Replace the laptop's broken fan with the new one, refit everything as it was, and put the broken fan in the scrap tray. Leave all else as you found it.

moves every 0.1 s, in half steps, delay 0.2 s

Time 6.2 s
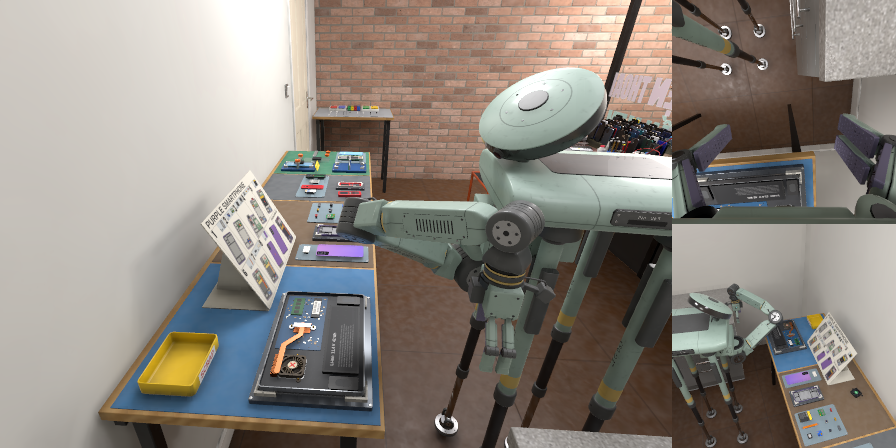C526 R568626377500600500482500402120e512595442

hold
B504498500
B514494500
B528488500
B541482499
B549479499
B553477499
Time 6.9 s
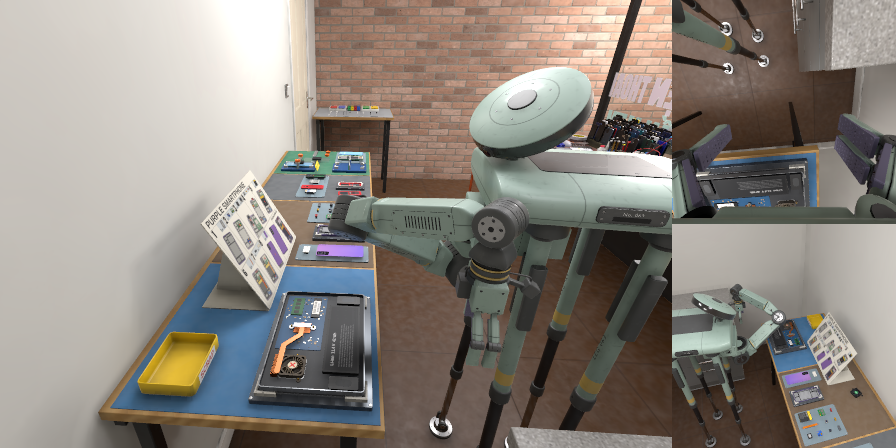C526 R561626382500600500482500402120e507594445

B554477500
B552477500
B545480499
B532486499
B520492500
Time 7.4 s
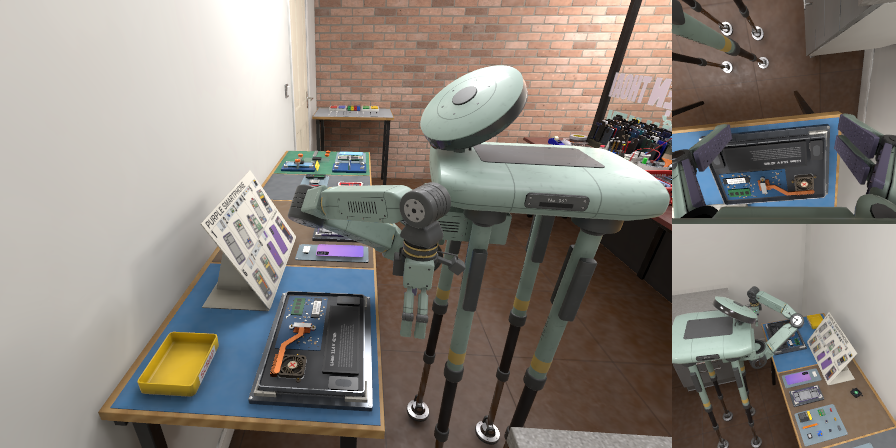C526 R535627400500600500481500402120e482595463

hold
hold
hold
hold
hold
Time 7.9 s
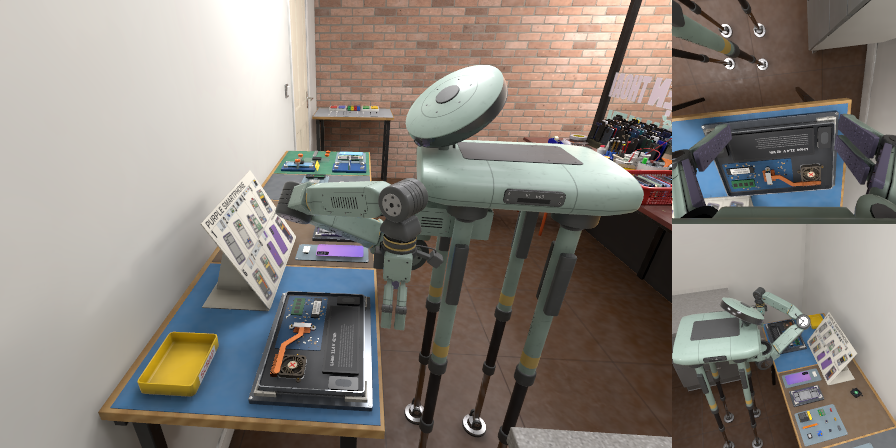C526 R529626404500600500481500402120e473595469

hold
R494502502500506500500
R484506506500512500494
R470510512500524500500
R456514518500536500488
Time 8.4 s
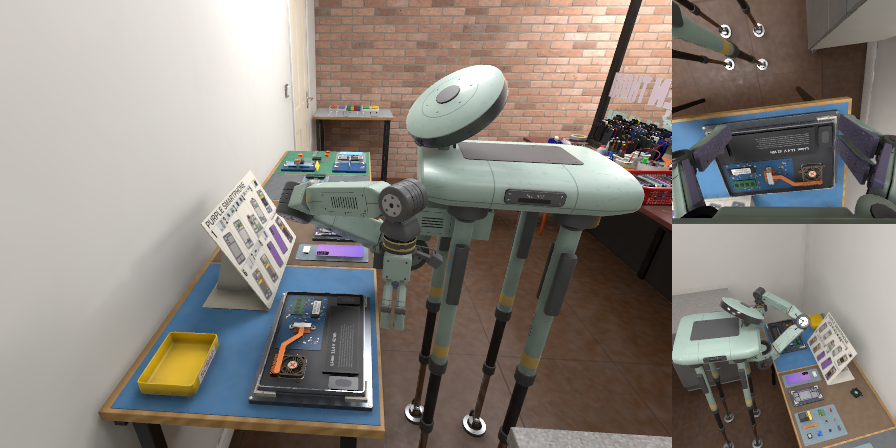C526 R528627404500600500479500402120e473595469

R442518522500546500500
R430520526500556500493
R426522530500560500500
R428524530500558500490
R426524530500560500500
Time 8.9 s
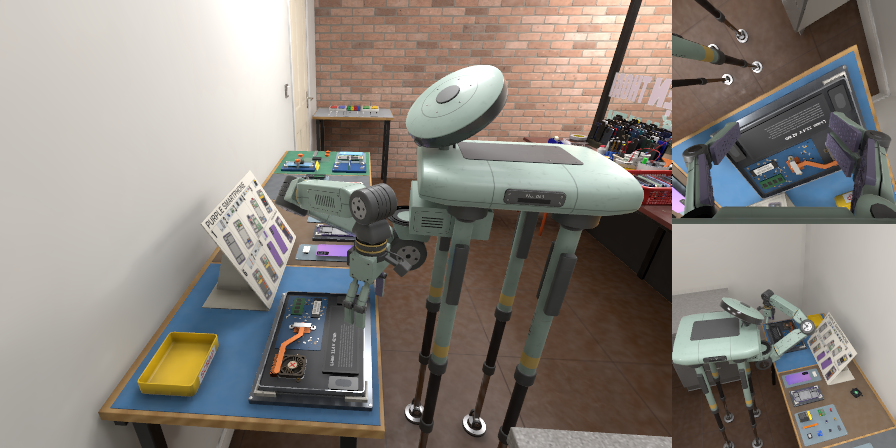C526 R514631410500600500442500418102e471595483

R426522528500558500489
R426522528500558502500
R426522528500560502490
R426524528500560500500
R430526528500556500493
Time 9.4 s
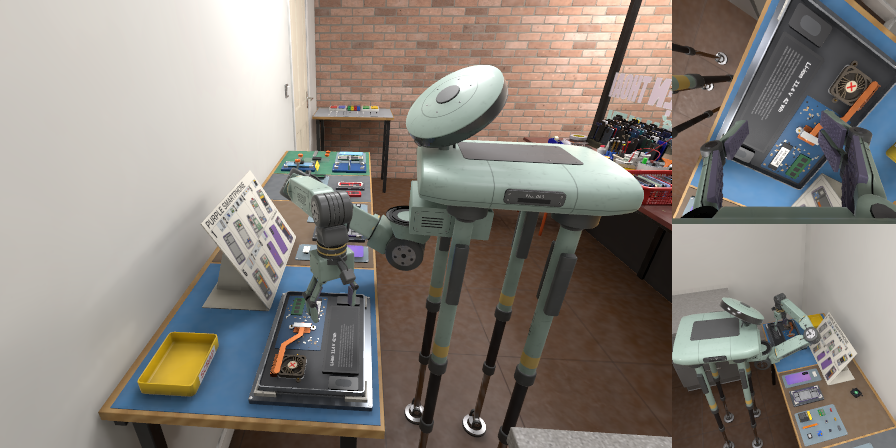C526 R494638418500600500408500461087e472597502

R440530524502546502500
R454530518500536502500e496522522
R470526512500524500500e492526516
R484522506500512500500e494518508
R494514502
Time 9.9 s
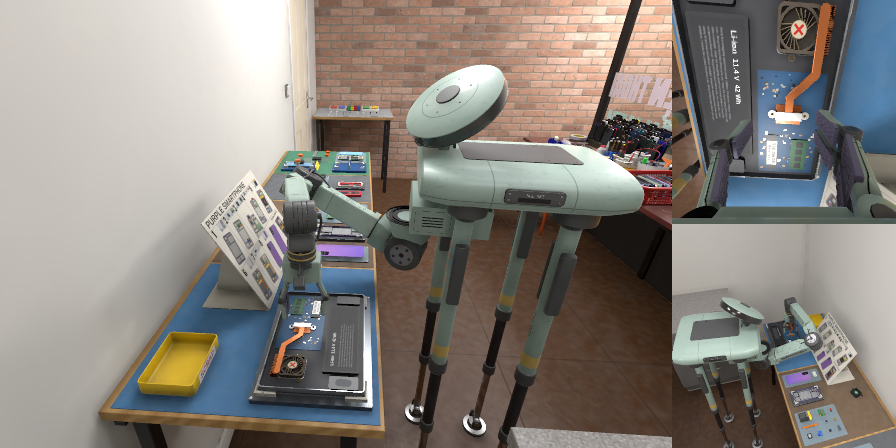C526 R478645424500600500400500504078e474599513

R500508500500502502500
hold
hold
R500500500
hold
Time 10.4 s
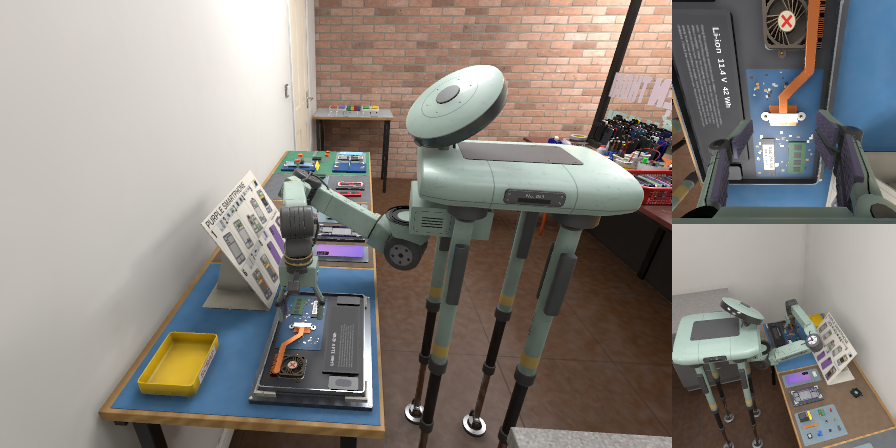C526 R477648425500600500400500507078e473601514

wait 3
R500508498
R502516498
R502526498
R502532500
R500528500
R500518500
R500512500
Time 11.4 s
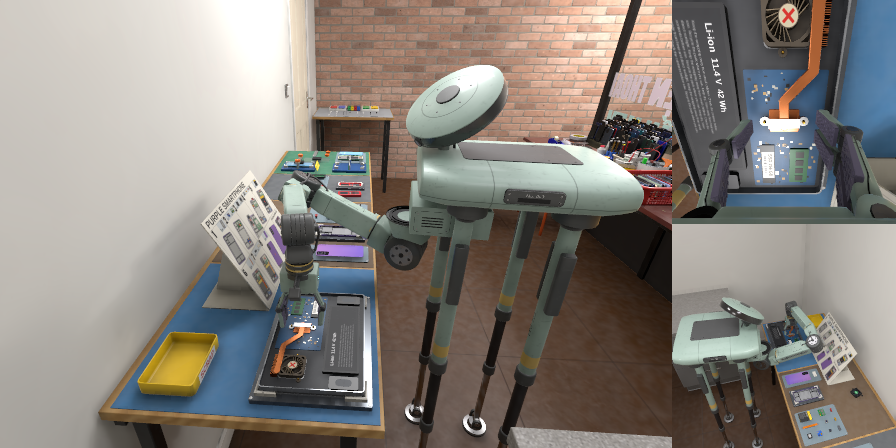C526 R477653424500600500400500508078e472603514

R500508500
hold
hold
R500500500500500500478
hold
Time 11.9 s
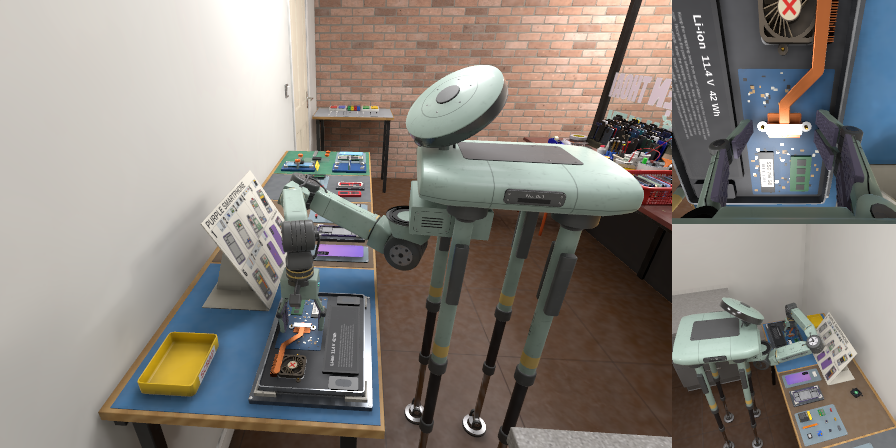C526 R477656424500600500400500508078e472604514

hold
hold
hold
hold
hold
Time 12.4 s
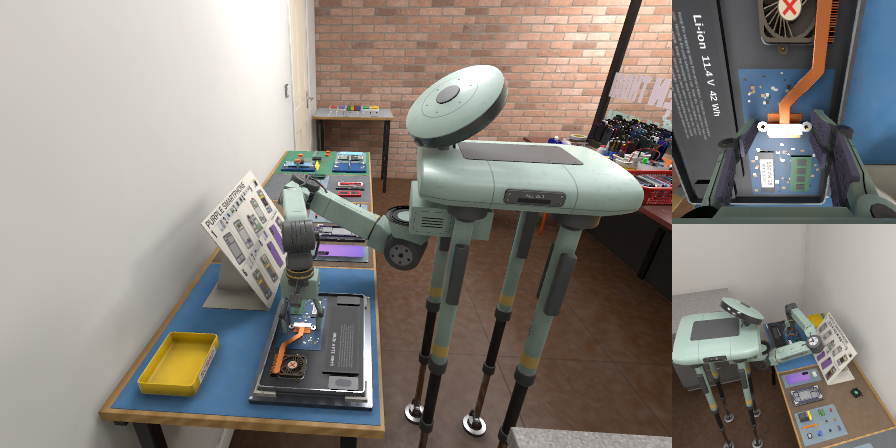C526 R477656424500600500400500508066e472604514

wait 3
R500498500
R500494500
R500492500
R500490500
R500488500
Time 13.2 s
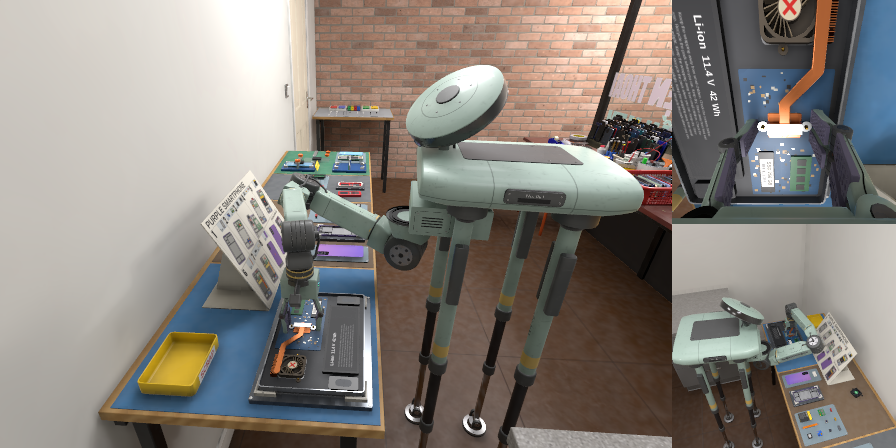C526 R477656424500600500400500508065e472604514

R500496500
hold
hold
hold
R500490500
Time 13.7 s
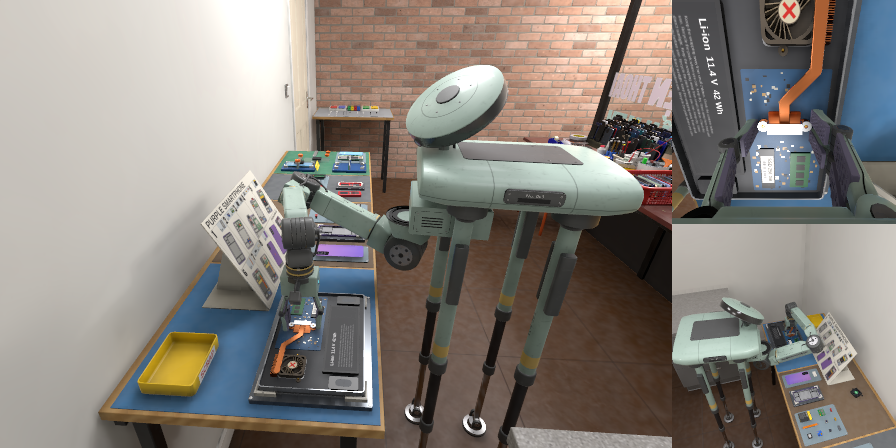C526 R477654424500600500400500508065e472603514

R500480500
R500470506
R502466518
R502468544
R504472570
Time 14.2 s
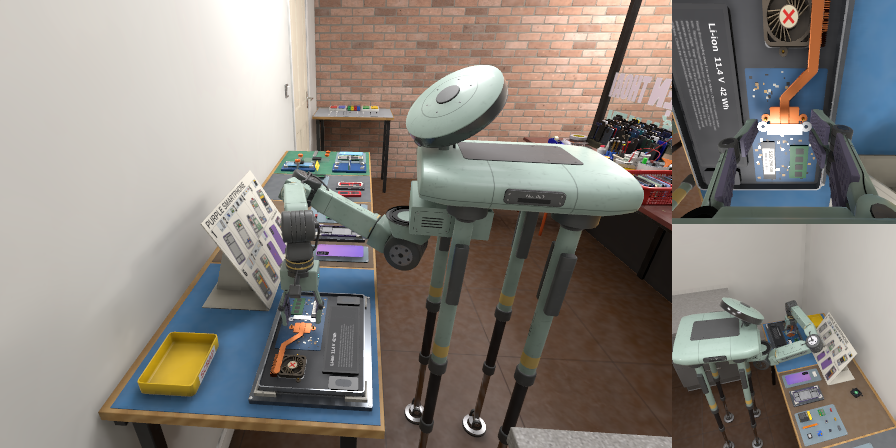C526 R477650425500600500400500507065e473602514

R506482592
R508490604
R506498608
R506506608
R508520604e574522592
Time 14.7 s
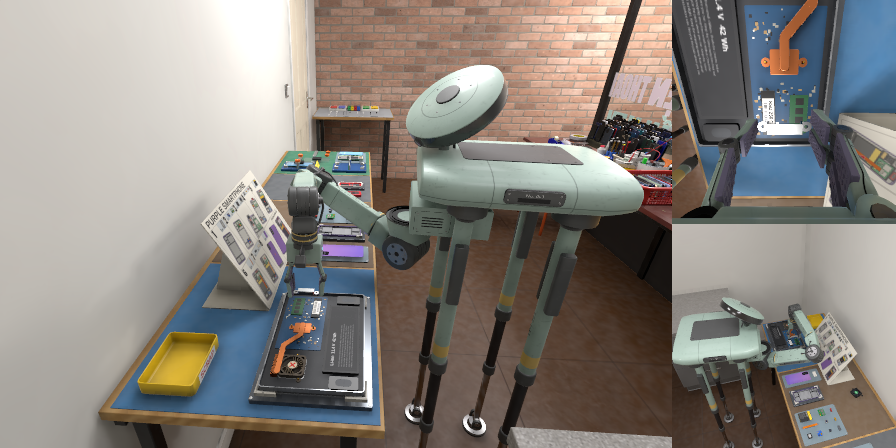C526 R479644447499600499400499508065e481604532

R508534600e592508590
R506548578e584502570
R502558552e554518546
R502554528
R500542512
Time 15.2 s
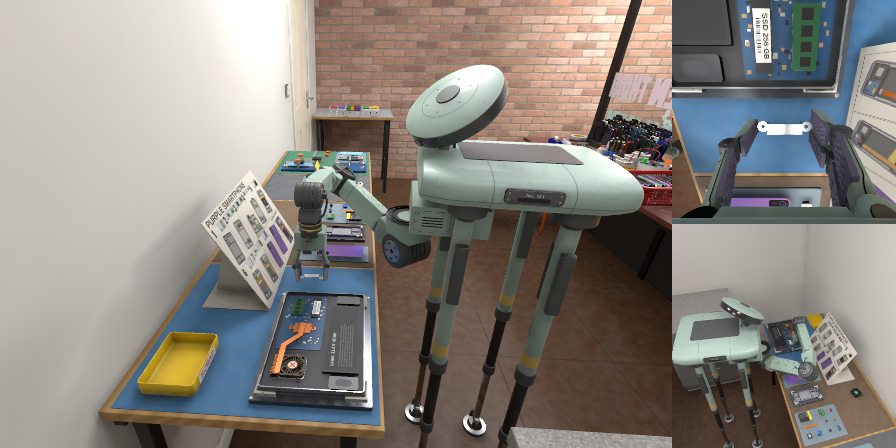C526 R481653471500600500400500508065e501609556

R500528502
R500518500
R500514500
R500510500
hold
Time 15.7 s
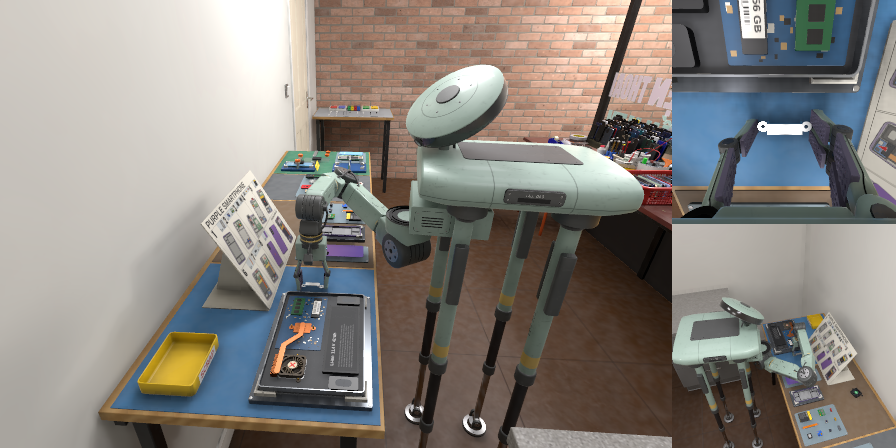C526 R481662474500600500400500507065e504614560

hold
hold
R500500500500500500511
hold
hold
hold
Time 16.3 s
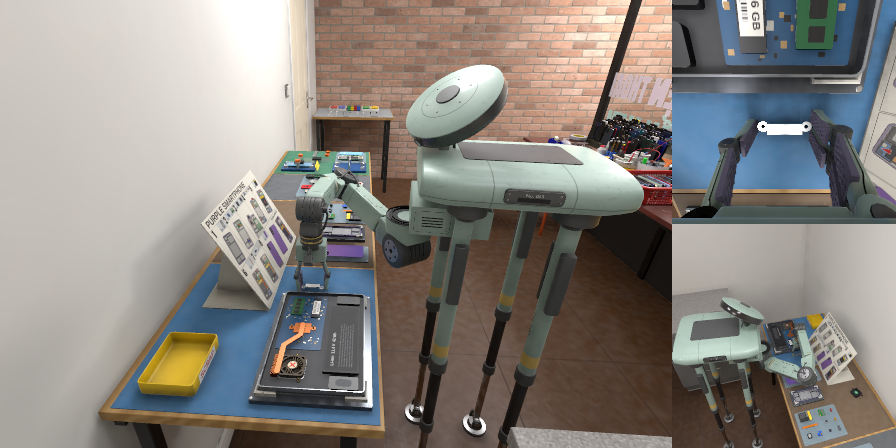C526 R481662474500600500400500508066e504615560

R500494500
R500484500
R500470498
R500456494
R498446480500500500492
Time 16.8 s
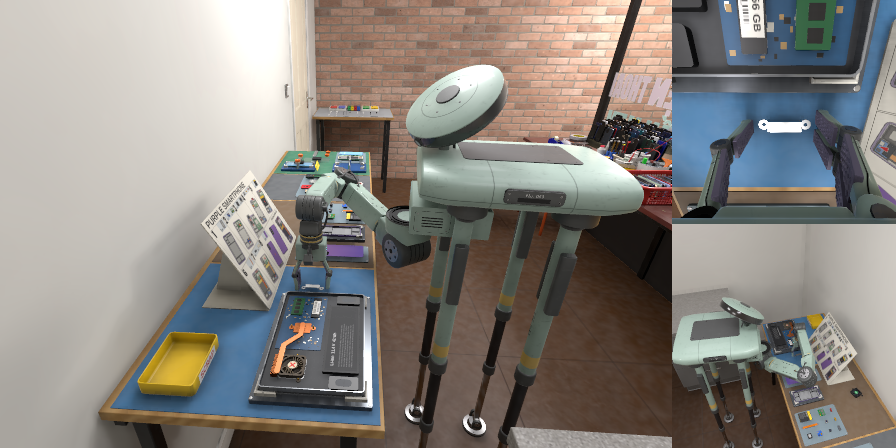C526 R481661474500600500400500508076e504614560

R496440458
R494446434500500500481
R494462412
R492480400500500498483
R492490396e422486406
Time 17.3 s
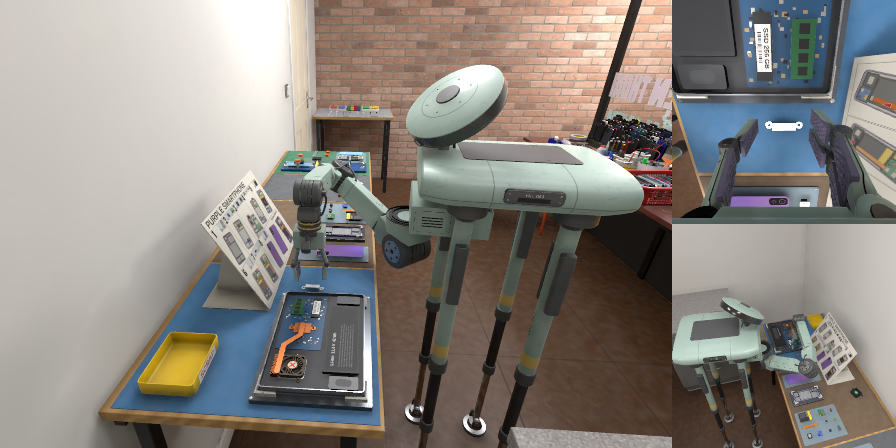C526 R480647465500600500400500508061e499604552

R492498398500500500480e424500402
R492504400e432508404
R494504406498500502489e442514408
R494506424e458512426
R494508444498500500494e476502448
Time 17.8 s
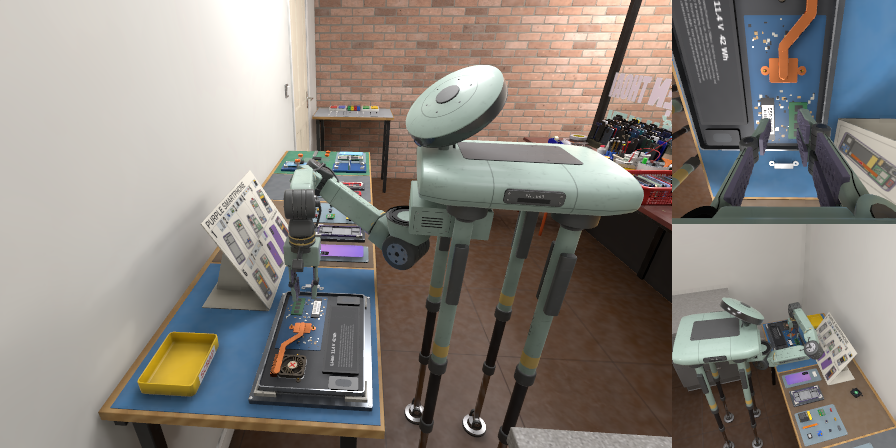C526 R478644438501600501400501508033e480599526

R496510462
R498510478
R498506490
R500504496
hold
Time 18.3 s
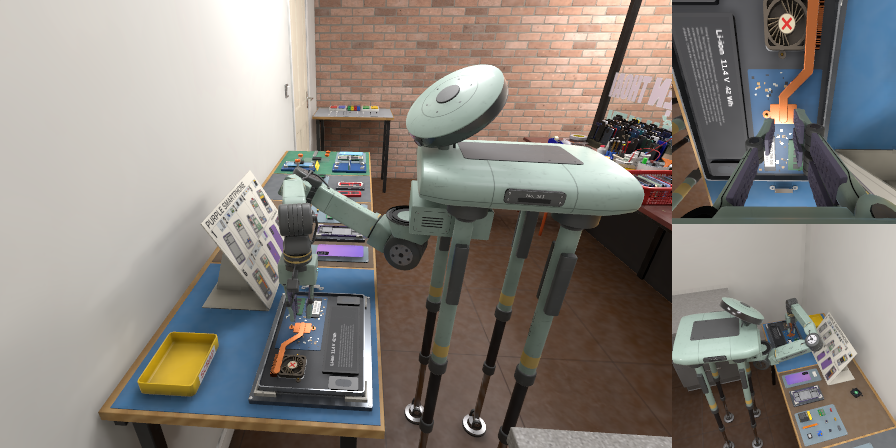C526 R477646424501600500400501508024e473600513

hold
hold
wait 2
R500506500
R502516500
R502526500
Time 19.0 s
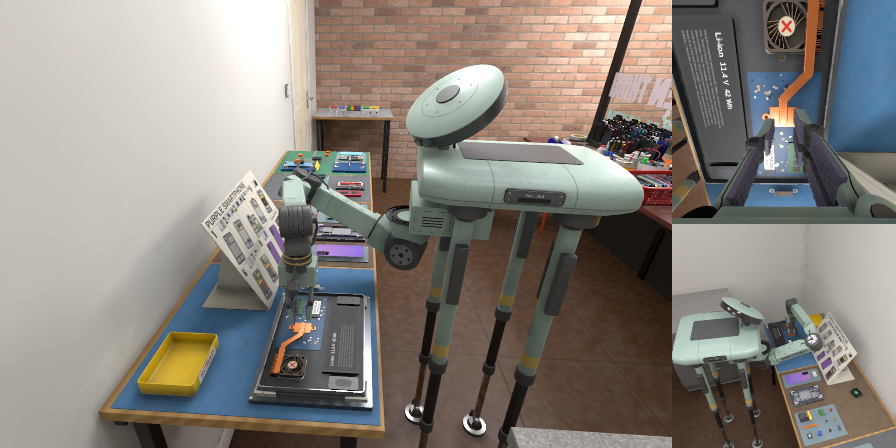C526 R477647424500600500400500508024e473600513

R502532500
R500528502
R500518500
R500512500
R500508500
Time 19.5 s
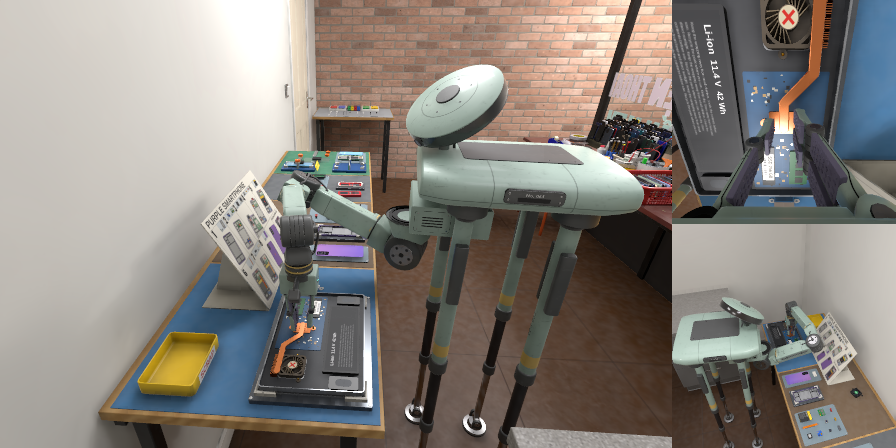C526 R477653424500600500400500508024e472602513

hold
hold
R500500500500500502483
hold
hold
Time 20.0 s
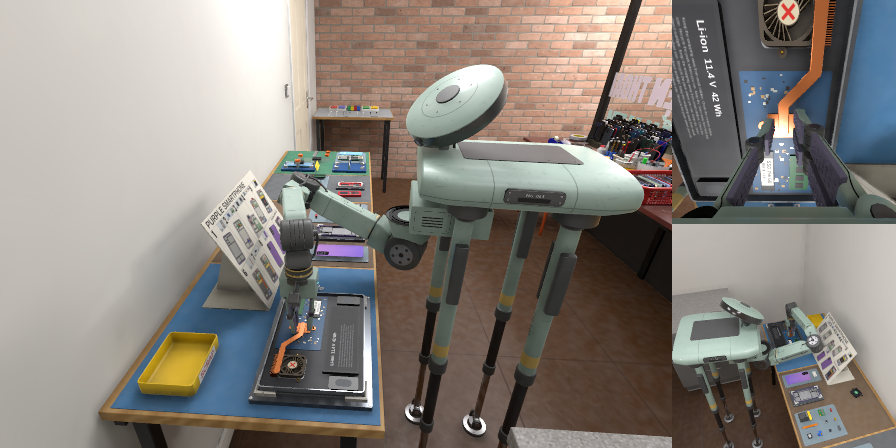C526 R477655424500600500400500508024e472603513

hold
hold
hold
hold
hold
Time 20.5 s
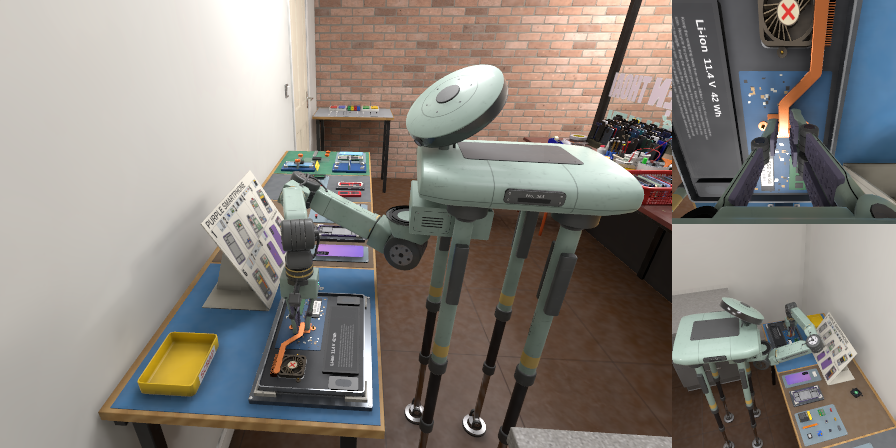C526 R477655424500600500400500508014e472603513

hold
hold
R500490500
R500480500
R502470500
R502468504500496500500
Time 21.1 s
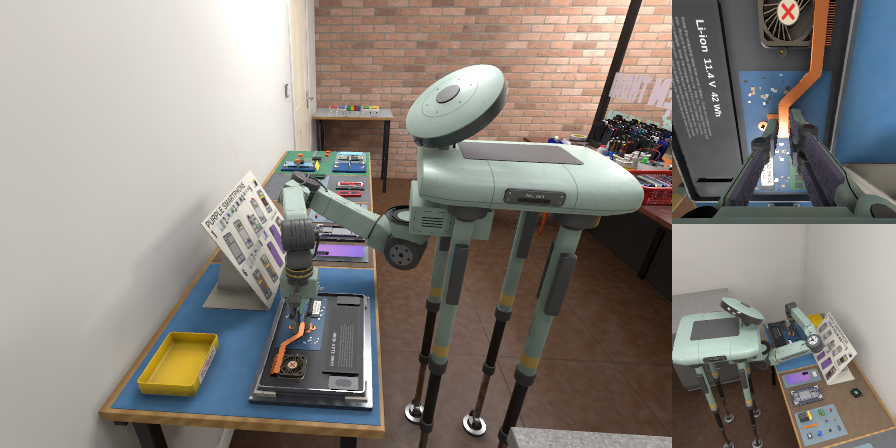C526 R477654424500600500400500508014e472603513

R502470520500486500500
R502472540500476498500
R504478562500462498500
R506486576500450500500
R506492586500444500500e526532576
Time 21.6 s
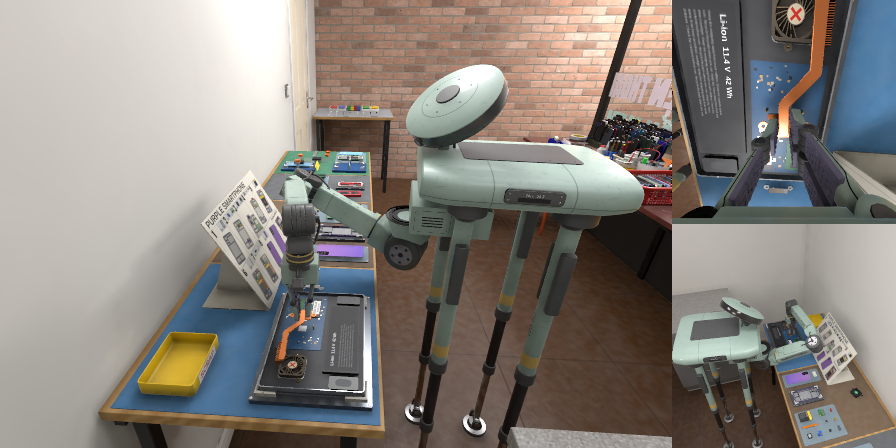C526 R478647428500600500400500498014e474602517

R506494592500440498500e540522582
R506496590502442498500e556502586
R506498592502442498500e568494586
R508500594500440498500e574502584
R506502592500438498500e582504584
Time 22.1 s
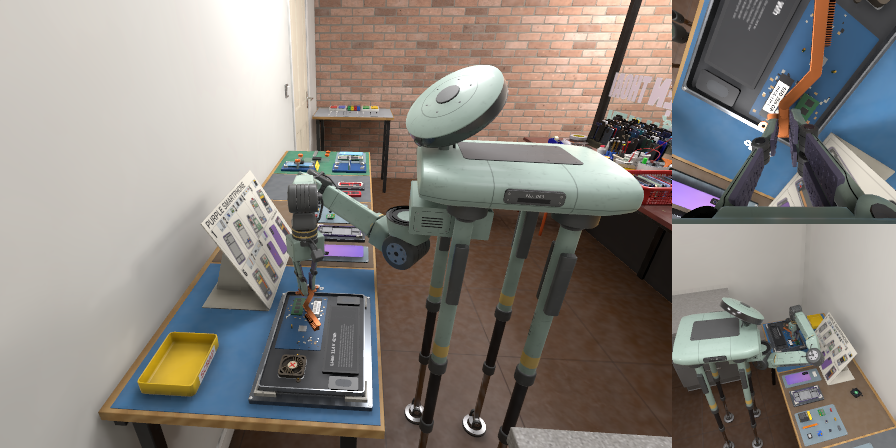C526 R479644450501600499414500450014e483608537

R506506592500438500500e592500576
R508510592500440500500e598500570
R508518590500442498500e598506562
R506528588500444498500e600508554
R504542576500450498500e592508544
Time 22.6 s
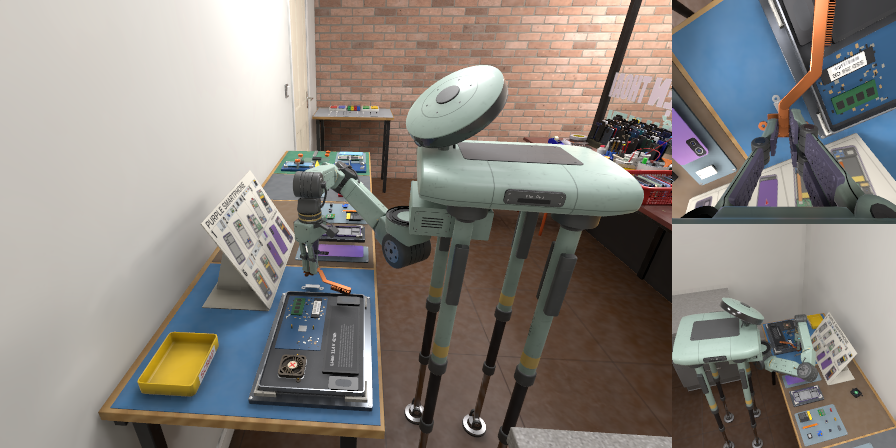C526 R481645475501600499454500411014e506609559

R504548556500462500500e572508530
R502546534500476500500e546512520
R502538516500488500500e518516510
R500526504
R500518500
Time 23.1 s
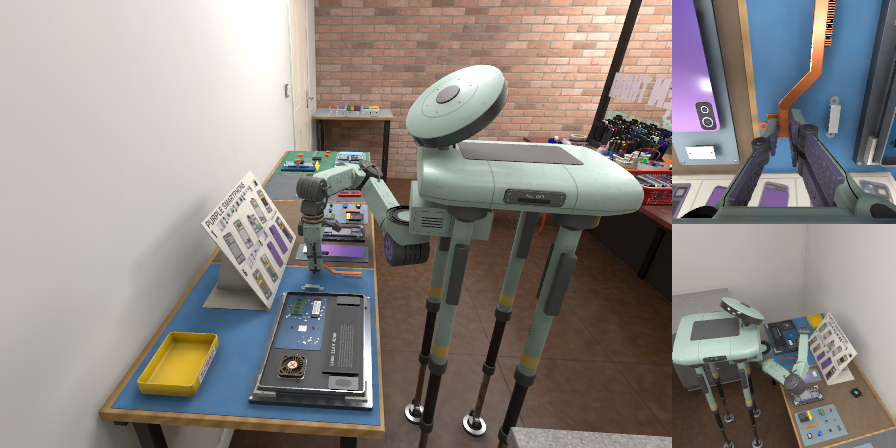C526 R483656493502600499491500400014e527612569

R500512498
R500508500
R500504500
hold
hold
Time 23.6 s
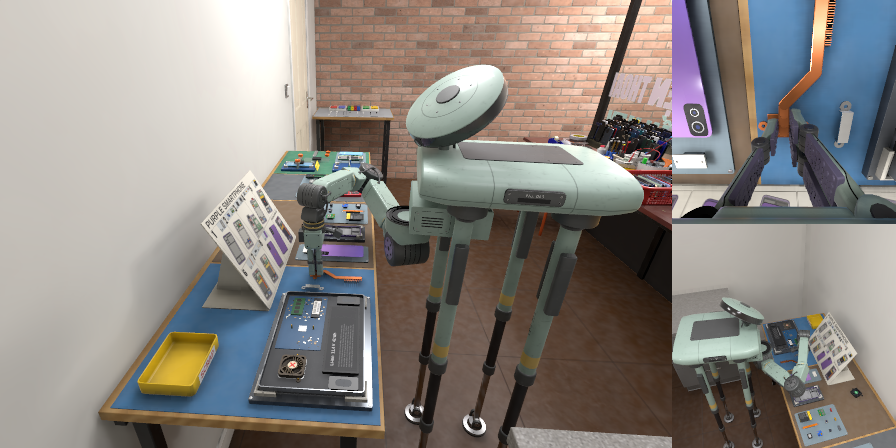C526 R483661493502600500493500400014e527614570

R500500500500500500510
hold
hold
hold
R500494500
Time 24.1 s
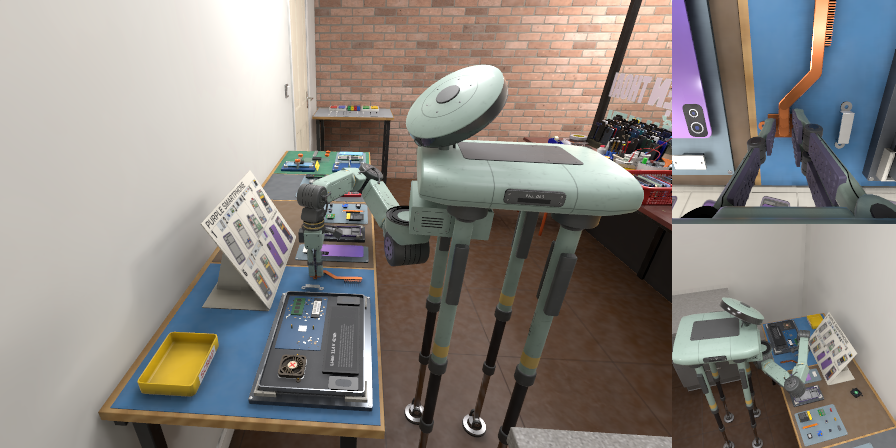C526 R483661493503600500493500400024e527615570

R500484500
R500470498500502500500
R500456492500504500500
R498446474500510500504
R494444450500522500500e472432464
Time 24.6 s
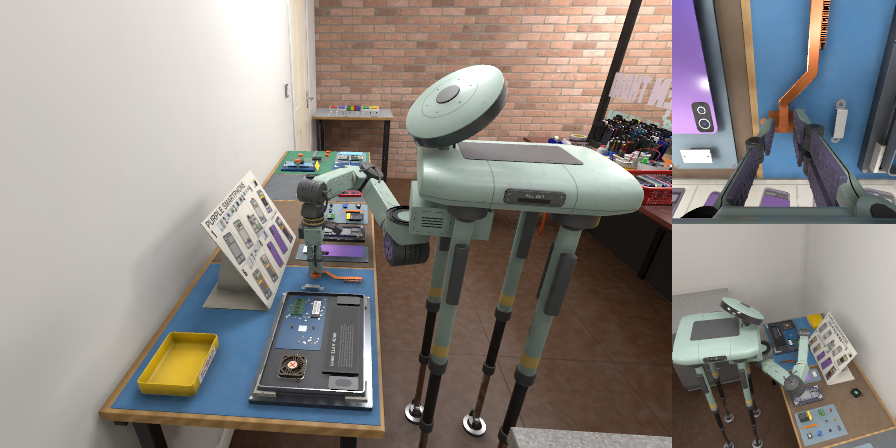C526 R483657493503600500492500400024e527613569

R492450426502534500509e456420450
R492462406502544500500e426440440
R492476396500548500507e402474438
R490486392500550500500e390494430
R490492392500550502507e392502422
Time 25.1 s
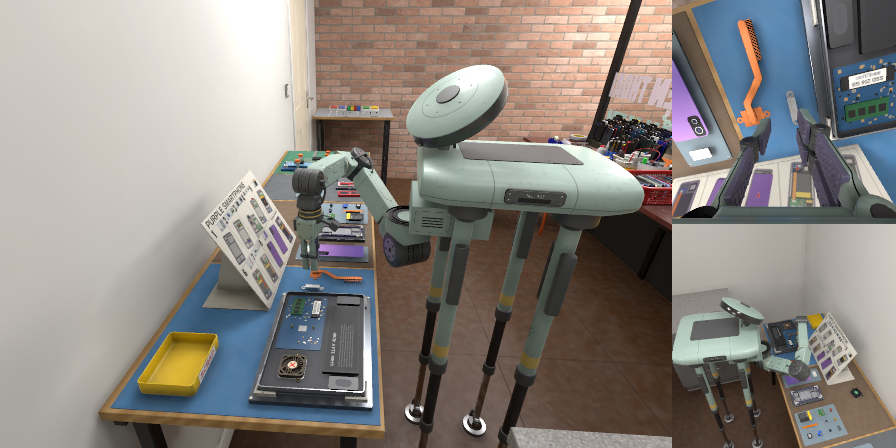C526 R481644475502600500464501407034e516597559

R490496392500550502500e398508414
R490498390498550502508e402514406
R492500392498550502500e420506404
R490502392500550502507e426508396
R490502390500550502500e436508392
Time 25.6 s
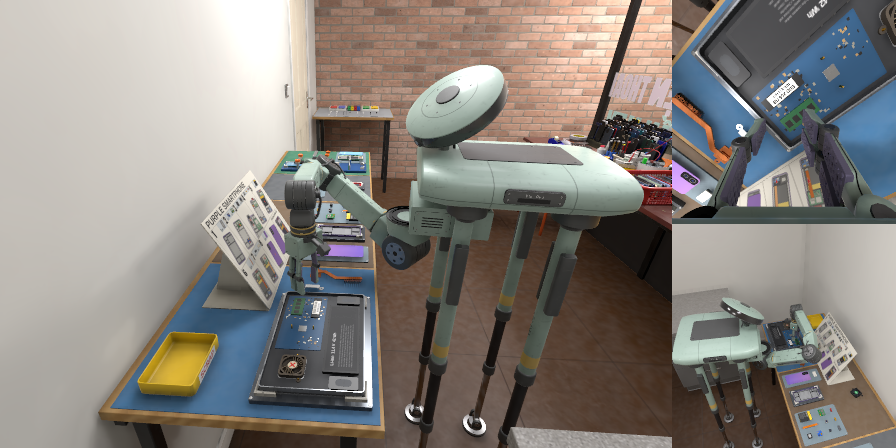C526 R478642446501600500427501432049e488597537

R490504390498550502507e450506394
R490504392498550502500e458510392
R490506394498550502507e468508396
R488510394498550502500e474514396
R490514404500544502505e482514406
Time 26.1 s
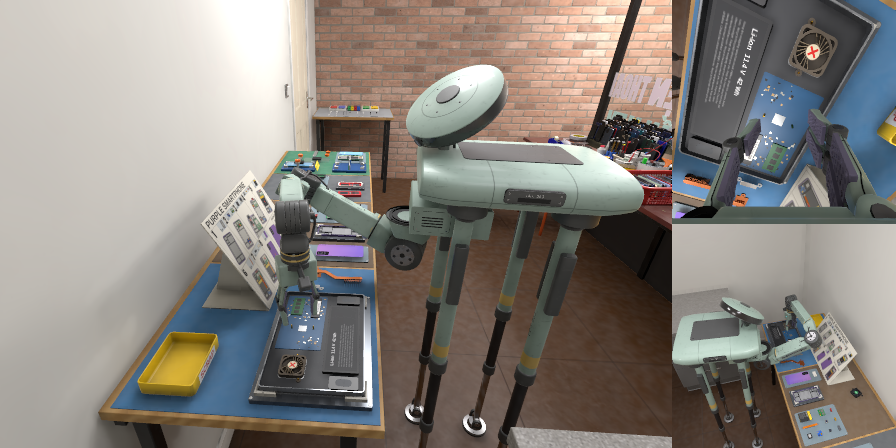C526 R476642417501600501404501472060e472598508

R492518422500536500500
R492518446498526502500
R494516468498518502500
R496514484
R498512494
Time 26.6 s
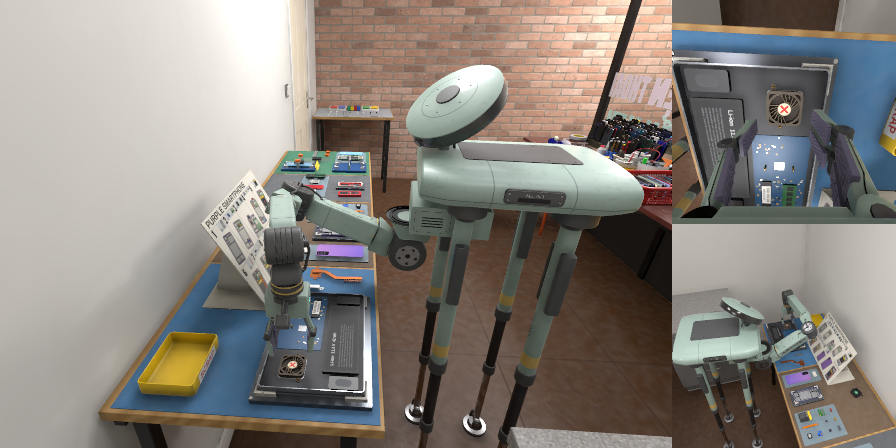C526 R474646396500600501400500505068e468600485

hold
hold
R498500500500502500500
hold
hold
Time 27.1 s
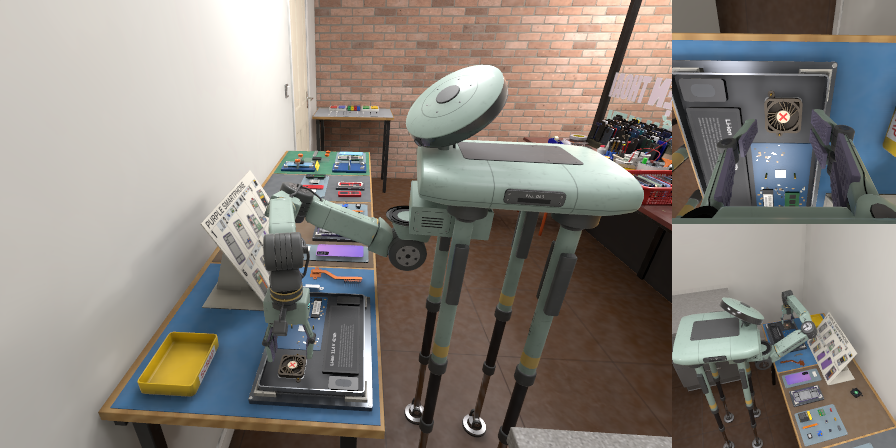C526 R474648395500600500400500507068e468600484

hold
R502508500
R502516500
R502528500498500500500
R500534500
R500530500
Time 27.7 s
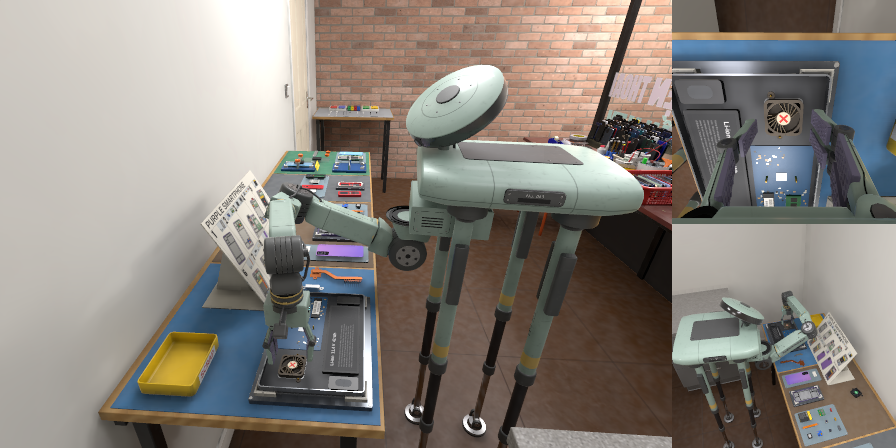C526 R474650394500600500400500508067e468601483

R500518500
R500510500
R500508500
hold
hold
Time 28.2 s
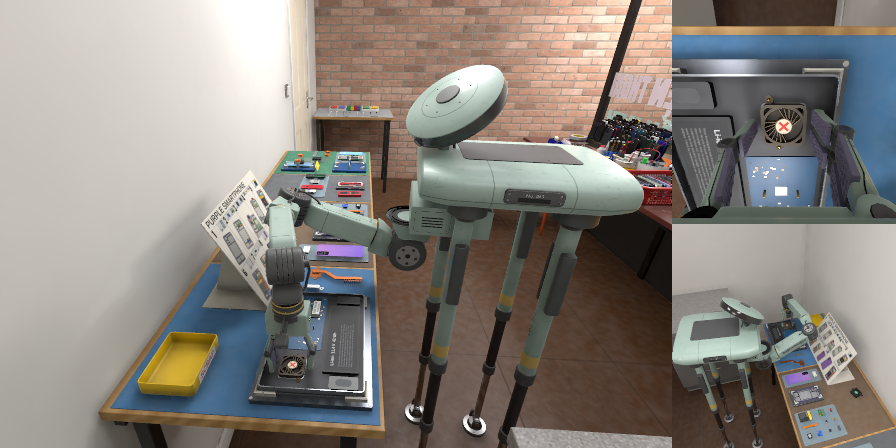C526 R474656394500600500400500508068e467604484

R500500500500500500478
hold
hold
hold
hold
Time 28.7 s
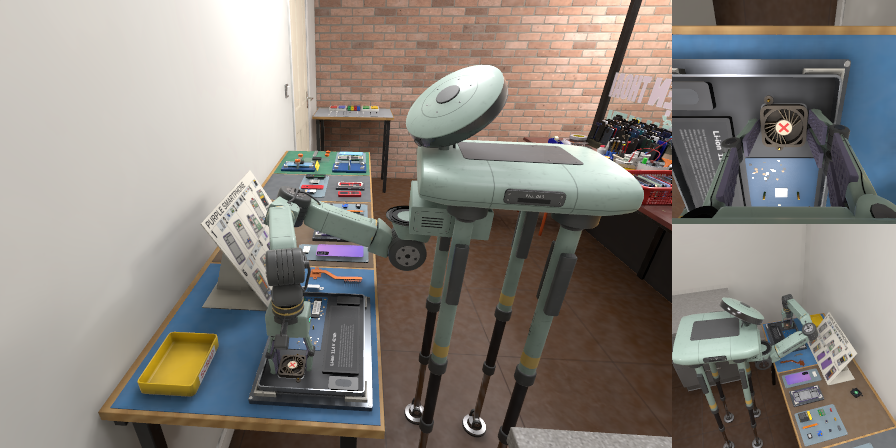C526 R474657394500600500400500508057e467604484

hold
hold
hold
hold
hold
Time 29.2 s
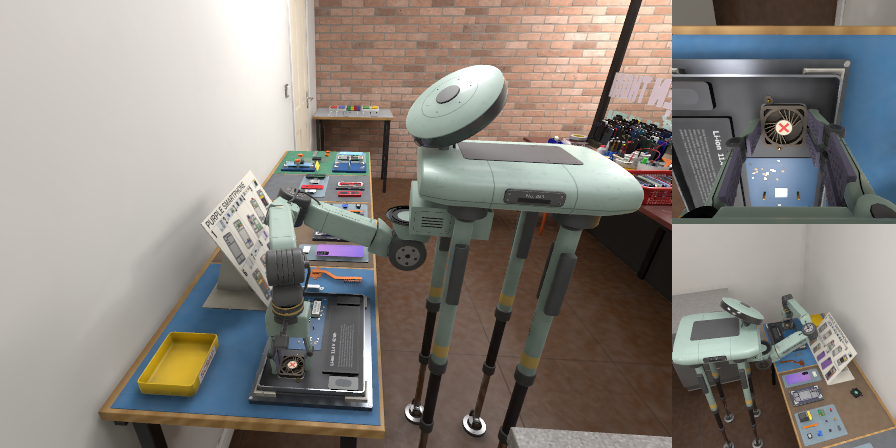C526 R474657394500600500400500508055e467604484

R500490500
R500480500
R500470500
R494464500
R476462502
R452464504
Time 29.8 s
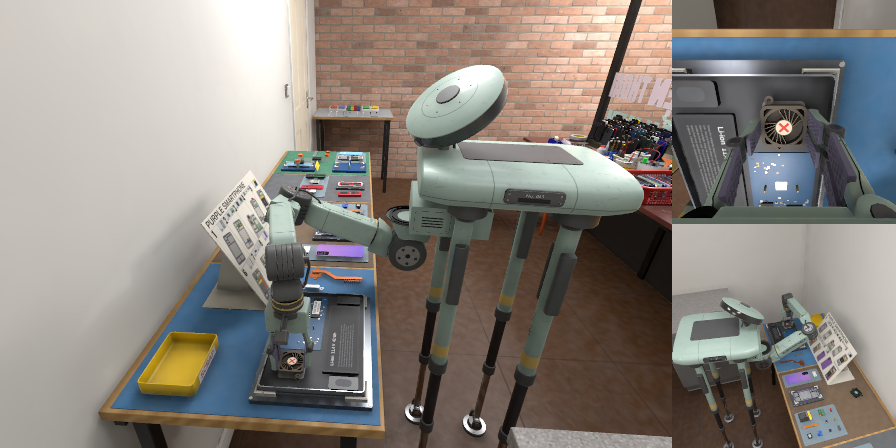C526 R474653394500600500400500508055e467602484

R424474504
R404482506
R392490508
R388494508
R388498508
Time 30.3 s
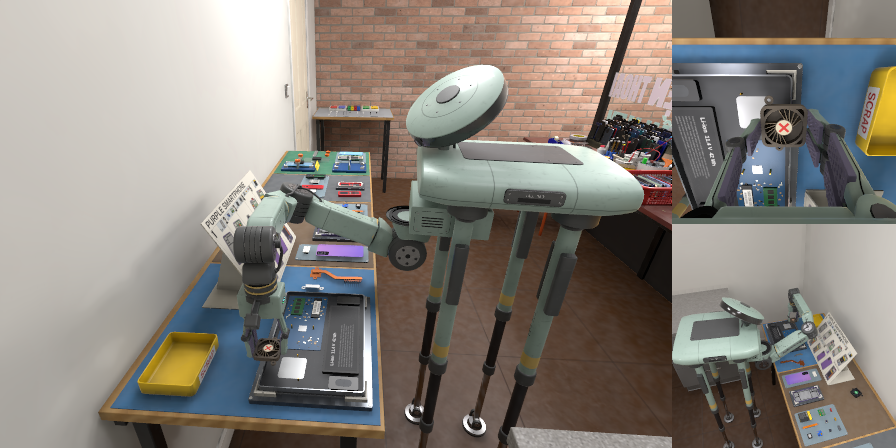C526 R459645395501600500400501508055e468601484

R390502508
R390504508
R394504506
R406506506
R424508504
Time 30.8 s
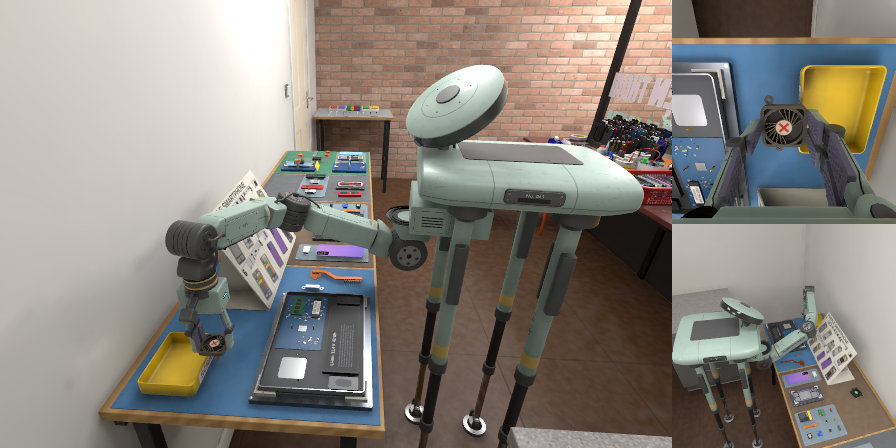C526 R429644398501600500400501508055e467605477

R448510502
R468510502
R482508500
R492506498
hold
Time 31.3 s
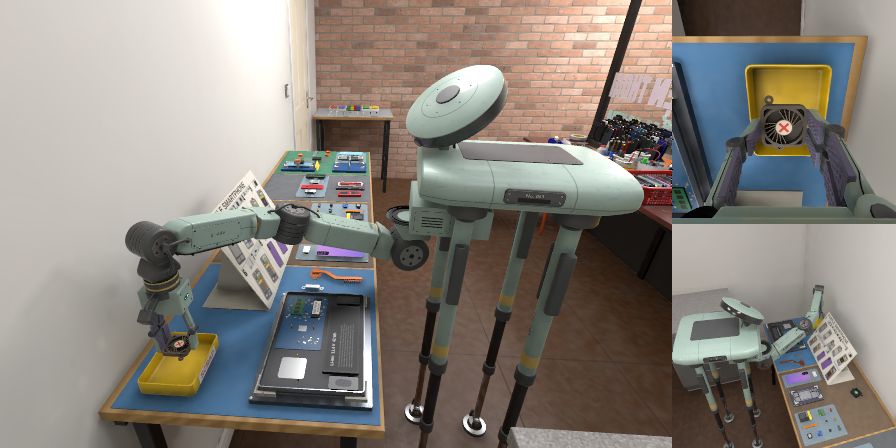C526 R411646399501600500400501508055e467608467

hold
hold
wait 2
R500504494
R500512486
R500528480
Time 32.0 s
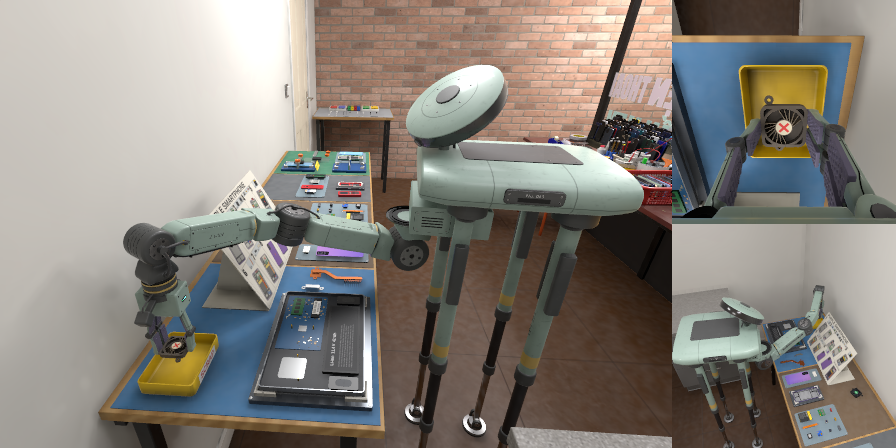C526 R410647399500600500400500508055e467609466

R500542480
R500548488
R500542496
R498534500
R500524500
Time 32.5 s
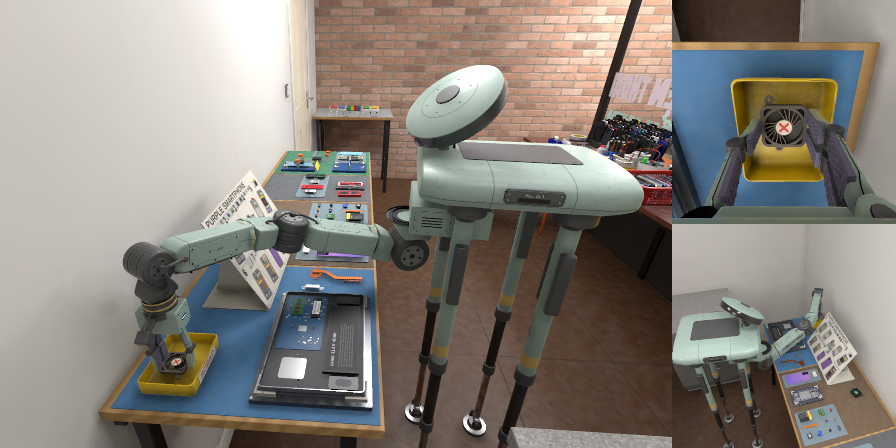C526 R410656395500600500400500508055e467613464

R500514500
R500508502
hold
hold
hold
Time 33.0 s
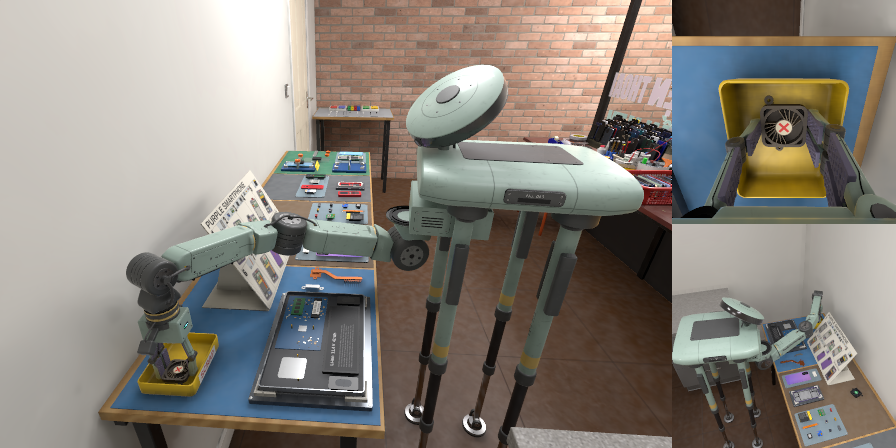C526 R410661395500600500400500508055e465615465

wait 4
R500500498502500500510
R500500498502500500509
hold
hold
R500494502
R500484500
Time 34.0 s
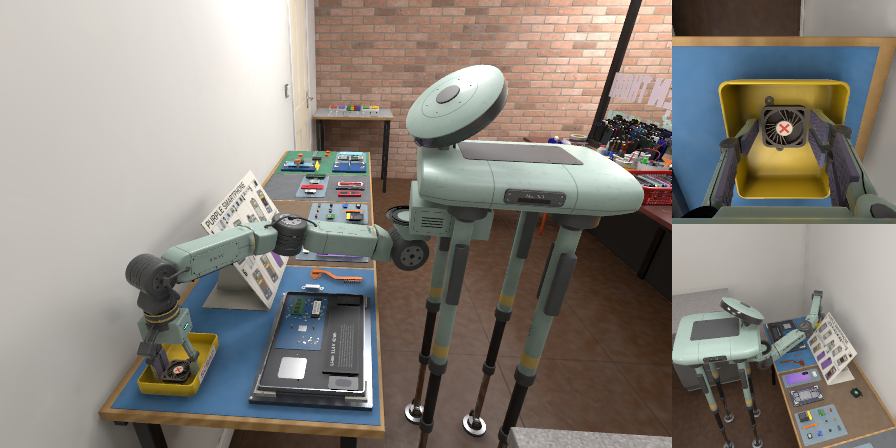C526 R410661395500600500400500508064e466615465

R500472500
R500462500
R504456500
R510454500
R528458500
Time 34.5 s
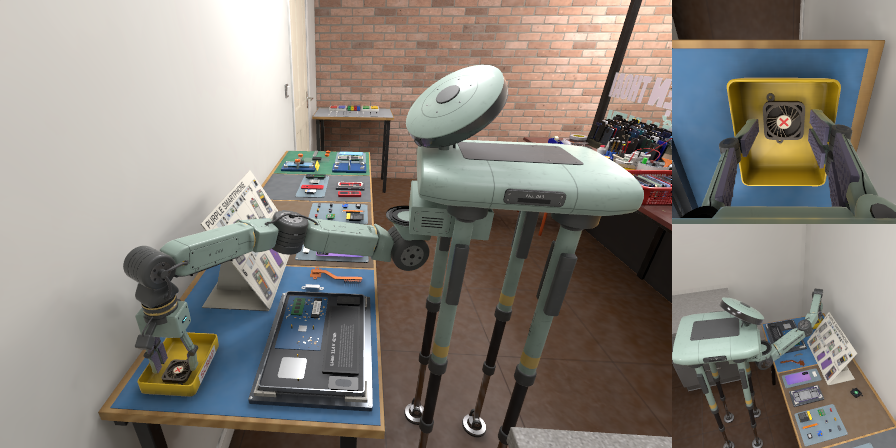C526 R410656395500600500400500508064e467613463

R554464504
R580472506
R596480508
R608488508
R610494508
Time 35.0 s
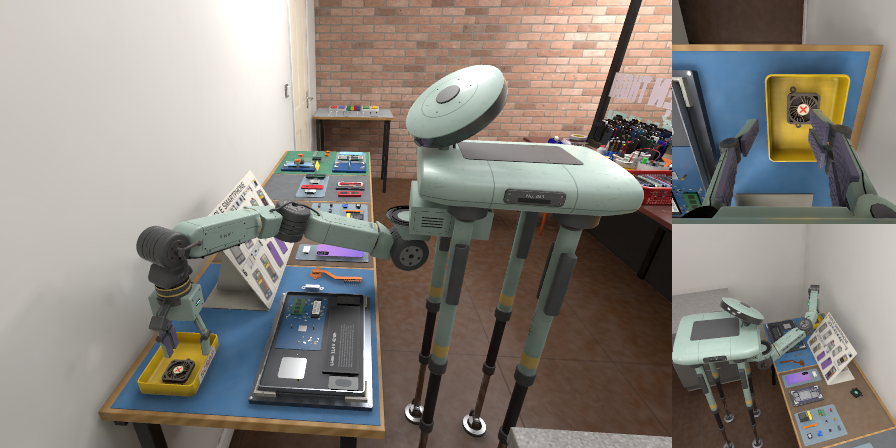C526 R421645396499600500400499508064e467607470

R608498510
R608500514
R606500526
R602500540
R590500556
